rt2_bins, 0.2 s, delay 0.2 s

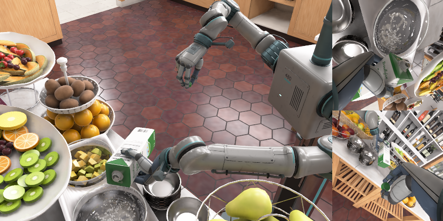R 499 -93 259, 13 5 -99, 87 48 14, 19, tips 15 29 122, 24 62 123, 6 64 122, -8 29 64, -17 31 56. L 775 158 200, 73 -69 -2, -2 -4 100, 60, tips 5 -13 121, 22 -88 123, 5 -90 123, -12 -93 119, -28 -96 101. Camera 824 726 833, -22 -75 -62, -96 29 0

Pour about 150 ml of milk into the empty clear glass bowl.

0 128 128 128 128 128 128 243 128 128 128 128 128 128 128 128 128 128 128 128 128 128 128 128 128 128 128 128 128 130 128 128 128 128 128 128 128 128 128 128 128 128 128 128 128
